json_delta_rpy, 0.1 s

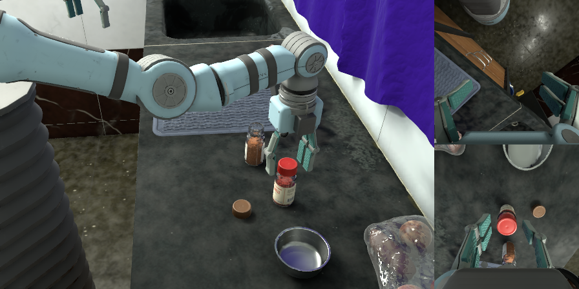R 465 -487 105, 0 0 -100, -84 54 0, 62. L 552 212 188, 0 0 -100, 0 100 0, 120. Camera -118 -771 647, 62 49 -62, 62 -78 0

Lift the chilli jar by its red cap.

{"right": {"grip": 0.18}}
